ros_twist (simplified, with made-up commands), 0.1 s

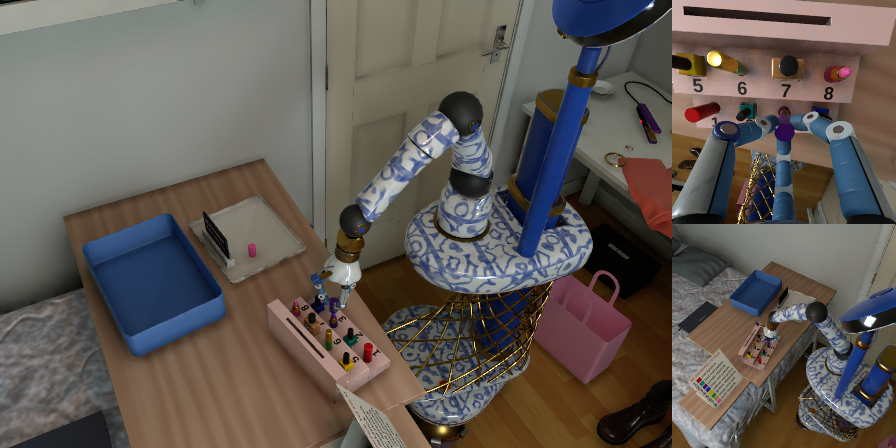R 491 177 117, 21 9 -97, -8 -99 -11, 15, tips 0 -15 145, 14 8 145, -14 8 145. Base. Camera 796 1110 1326, -22 -69 -69, -95 30 2

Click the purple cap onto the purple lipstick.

twist: {linear: {x: -0.001, y: 0.000, z: -0.041}, angular: {x: 0.00, y: 0.00, z: 0.00}}
gripper: {position: 0.000}
thumb: {thumb_x: 0.000, thumb_y: 0.000, thumb_z: 0.000}
index: {index_x: 0.000, index_y: 0.000, index_z: 0.000}
middle: {middle_x: 0.000, middle_y: 0.000, middle_z: 0.000}
cmd_vel: {linear: {x: 0.000, y: 0.000}, angular: {z: 0.00}}
